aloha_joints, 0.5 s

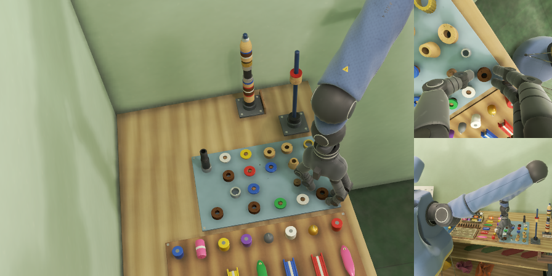R joints -28 120 4 133 -53 3 0, 481 -485 22, -1 1 -100, -79 61 1, 38, tips 0 -31 176, 15 30 178, -15 29 178. Torso joints 569. Base. Camera 696 201 1220, 5 -60 -80, -99 6 -11
[-0.494, 2.095, 0.073, 2.325, -0.923, 0.044, 0.001, 0.25, 0.000, -0.031, 0.176, 0.015, 0.030, 0.178, -0.015, 0.029, 0.178, 0.569, 0.000, 0.000, 0.000]

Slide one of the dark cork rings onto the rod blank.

[-0.502, 2.093, 0.073, 2.323, -0.919, 0.040, -0.002, 0.19, 0.000, -0.029, 0.176, 0.015, 0.028, 0.178, -0.015, 0.028, 0.178, 0.569, 0.000, 0.000, 0.000]
